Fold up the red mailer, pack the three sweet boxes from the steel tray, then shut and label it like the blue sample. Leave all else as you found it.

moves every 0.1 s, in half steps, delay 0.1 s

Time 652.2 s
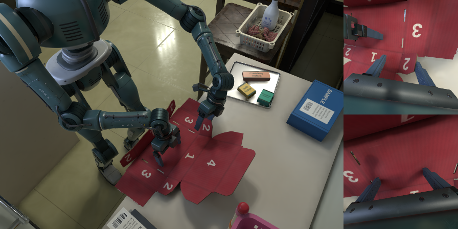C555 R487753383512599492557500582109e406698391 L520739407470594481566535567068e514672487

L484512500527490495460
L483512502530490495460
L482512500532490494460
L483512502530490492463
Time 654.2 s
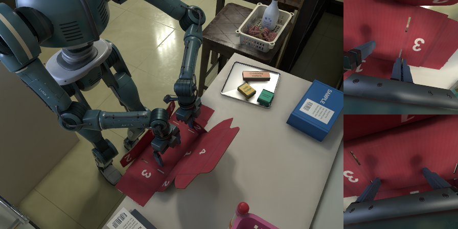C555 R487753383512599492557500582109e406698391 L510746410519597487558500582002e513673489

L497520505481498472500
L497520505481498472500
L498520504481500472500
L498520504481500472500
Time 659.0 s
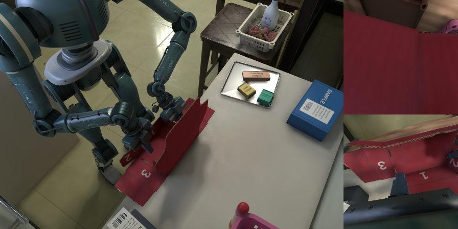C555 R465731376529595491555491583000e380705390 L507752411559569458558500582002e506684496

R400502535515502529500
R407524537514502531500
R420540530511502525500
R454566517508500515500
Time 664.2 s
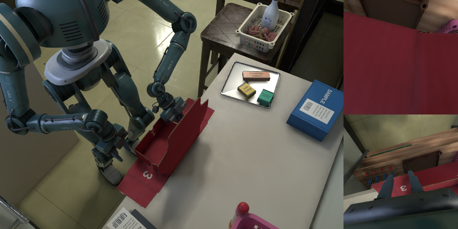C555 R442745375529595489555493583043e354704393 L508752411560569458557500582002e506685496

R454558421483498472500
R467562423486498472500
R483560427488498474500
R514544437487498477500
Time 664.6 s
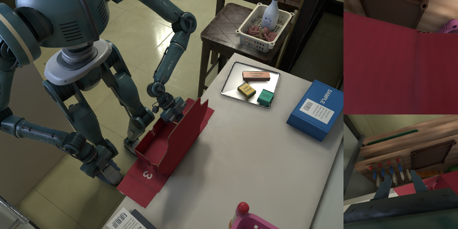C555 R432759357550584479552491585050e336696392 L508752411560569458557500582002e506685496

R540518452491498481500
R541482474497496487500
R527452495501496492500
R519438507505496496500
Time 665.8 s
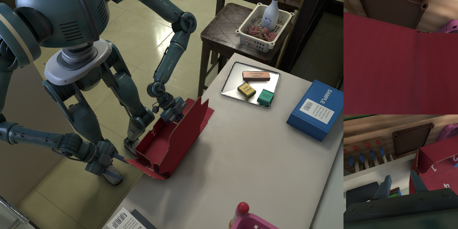C555 R449735361568573492537475590050e339694382 L508752411560569458557501582002e506685496

R547468538508500509500
R554480535505502514500
R558492529499506520500
R558506526493512522500
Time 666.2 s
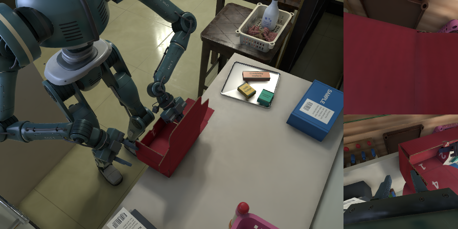C555 R458729369562578494540475588050e354700382 L508752411560569458557501582002e506685496

R558522524489516523500
R555534505483516517500
R549542486480514510500
R544550474478514506500
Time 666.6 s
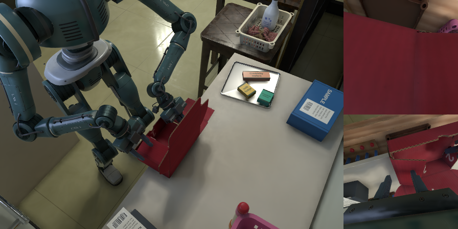C555 R469733372549584479552490585050e372704387 L508752411560569459557500582002e506685496

R543552470481510503500
R535552470489506499500
R527544473493502495500
R514526485
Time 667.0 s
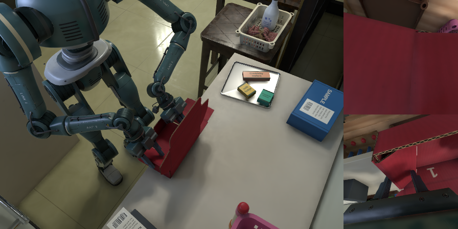C555 R478743367547582467557500582051e378705389 L508752411560568459556500583002e505685496

hold
hold
R502510493500502500460 L498522504505504506500
R502516487500502500460 L498516504507504508500
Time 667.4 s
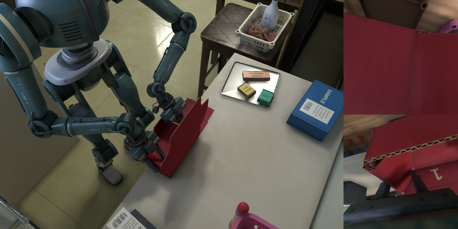C555 R479744366549581467557500582051e378705389 L508752411560568459556500583002e506685496

R501516486500500500460 L498512504
R500512484498500501467 L497506503505502509500
hold
R499504496
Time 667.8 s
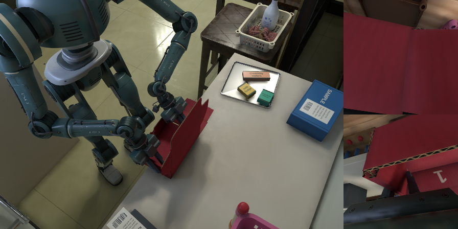C555 R479747364548581467557500582026e378705389 L508752411558571459557500582002e506684496

L500506503503500503500
L498506501
R502506499
hold
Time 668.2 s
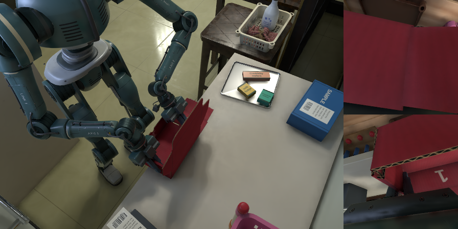C555 R479747363550580467556499583011e377705388 L508752411557572460557500582002e506684496

hold
R503504500500502503495
hold
hold
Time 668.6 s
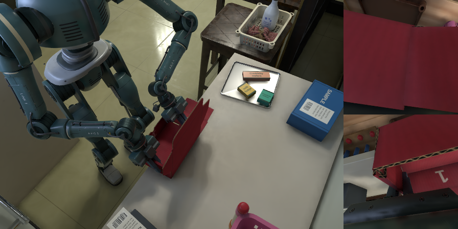C555 R479747363549581468555499583010e377705388 L508752412557572460557500582002e507684496

hold
hold
R503502500
R503500500
hold
hold
R503500500
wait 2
R502506499
R502512499
R502516499
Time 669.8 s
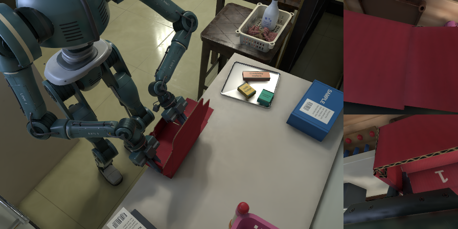C555 R479747363550581468555499583010e377704388 L508752412557572460557500582002e507684496

R502522499
hold
hold
R500530500
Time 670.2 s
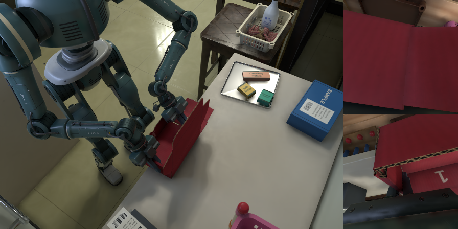C555 R479747363550581468555499583009e377704388 L508752412557572460557500582002e506684496

R500538500
R500544500500506503500
R500548500
hold
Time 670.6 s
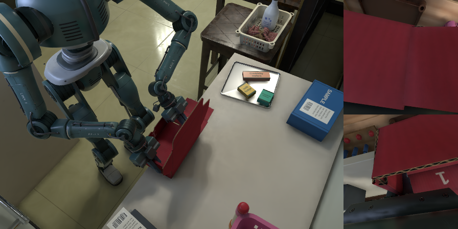C555 R479749363551580468555499584010e377705388 L508752412557572460557500582002e506684496

R497536500
hold
hold
L502502499500500500500
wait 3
R497528500 L502502499501500502514
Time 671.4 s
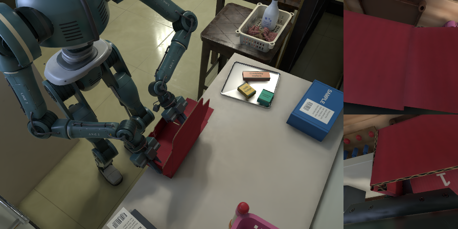C555 R479750363550580467555499583010e378705389 L508752412558571460557500582002e506684496

R497524500 L499502498
R497518500 L491494502501502502500
R497512500 L483484507
L472468517
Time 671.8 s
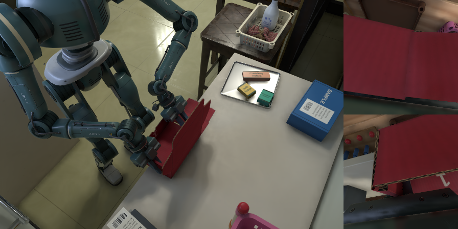C555 R479750363549580466556500583009e378705389 L506750413557572460558500582016e507683497

L466458522
L472462519
L482474513
L492488507
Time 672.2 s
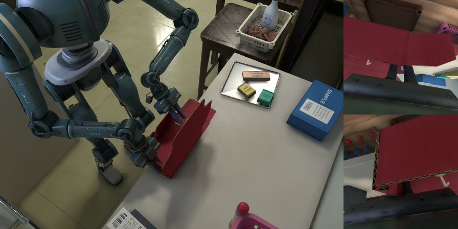C555 R479750363549580466557500582009e378705389 L500742417556572460558500582016e508683500

hold
L500502500
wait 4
L500500500
hold
hold
hold
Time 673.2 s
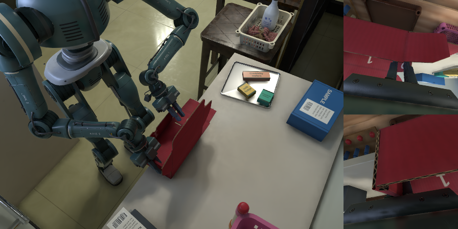C555 R479750363549580466557500582009e378705389 L500742417557572460558500582016e508683501

L515488502497504505484e517478517
L534474508492508509500e532460539
L553464512488512513500
L566462511485516513500
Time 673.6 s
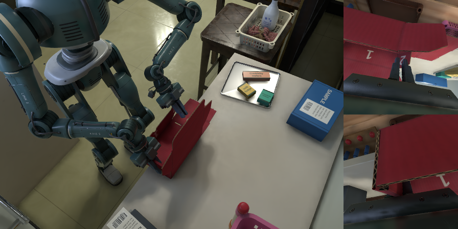C555 R479750363549580466557500582009e378705389 L506737419550573454562508578000e513675508

L578476501487514509500
L580498491488510505500
L572516482493506501500
L557526480e507494486
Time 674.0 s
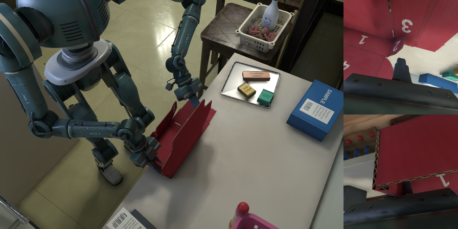C555 R479750363549580466557500582009e378705389 L521735418543571444567517573000e516668516

L526534475504498502500
L495540473510494505500
L460532476516492510500
L440520481521492511500
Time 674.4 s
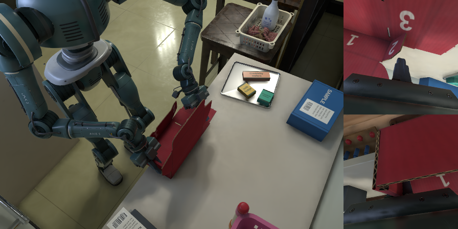C555 R479750363549580466557500582009e378705389 L522743413542576450564515575000e516671507

L433512479522492510500
L437510470521492508500
L456506456515494508500e488510426
L475504445512496508500
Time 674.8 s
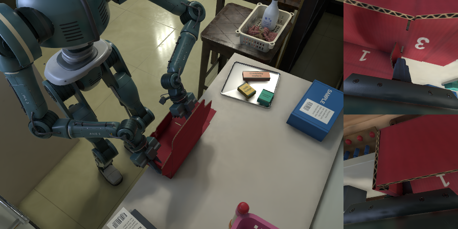C555 R479750363549580466557500582009e378705389 L511744407539584463559508580000e514674497

L495502449509498508500
L507502462507500508500
L510500481
L502498496
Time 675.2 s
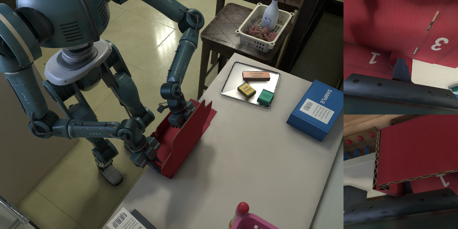C555 R479750363549580466557500582009e378705389 L510745398535588469558506581000e512674484

L486490512501500504500
L473476527505500509500
L460462548508500515500
L450452565509502519500e523474544
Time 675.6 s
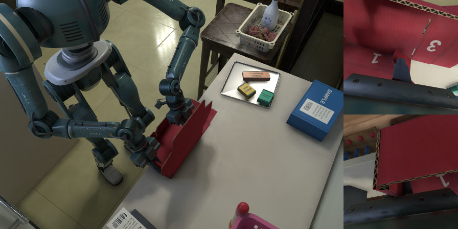C555 R479750363549580466557500582009e378705389 L505739404529591471558507581000e514672488

L448452577510502520500e524470551
L448456583513502521500
L439478585518500524500
L432502584522498526500
